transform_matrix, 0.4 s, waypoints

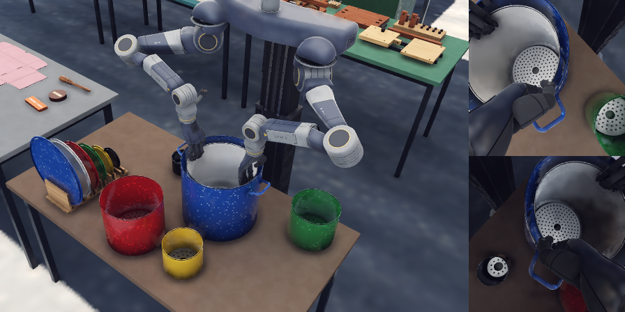R 240 -182 272, -6 -56 -82, -5 83 -56, 14, tips 51 86 77, 21 116 120, 4 115 122, -13 114 119, -38 111 97. L 241 169 278, -6 59 -81, 6 81 59, 13, tips 51 -86 77, 21 -115 120, 4 -114 122, -12 -114 119, -30 -109 99. Base. Camera 1255 737 1345, -63 -44 -64, -60 80 5
right matrix: -0.997 -0.052 -0.061 0.240 -0.009 0.826 -0.564 -0.182 0.080 -0.561 -0.824 0.272; gripper: 0.014; thumb: 0.051 0.086 0.077; index: 0.021 0.116 0.120; middle: 0.004 0.115 0.122; ring: -0.013 0.114 0.119; little: -0.038 0.111 0.097
left matrix: -0.997 0.059 -0.057 0.241 0.014 0.808 0.589 0.169 0.080 0.586 -0.806 0.278; gripper: 0.013; thumb: 0.051 -0.086 0.077; index: 0.021 -0.115 0.120; middle: 0.004 -0.114 0.122; ring: -0.012 -0.114 0.119; little: -0.030 -0.109 0.099
base: 0.000 0.000 0.000

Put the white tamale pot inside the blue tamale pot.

right matrix: -0.997 -0.046 -0.063 0.242 0.001 0.802 -0.598 -0.195 0.078 -0.596 -0.799 0.261; gripper: 0.000; thumb: 0.050 0.087 0.077; index: 0.021 0.102 0.125; middle: 0.004 0.100 0.125; ring: -0.012 0.100 0.123
left matrix: -0.997 0.049 -0.058 0.241 0.001 0.777 0.630 0.181 0.076 0.628 -0.775 0.270; gripper: 0.000; index: 0.020 -0.099 0.127; middle: 0.004 -0.098 0.125; ring: -0.012 -0.099 0.124
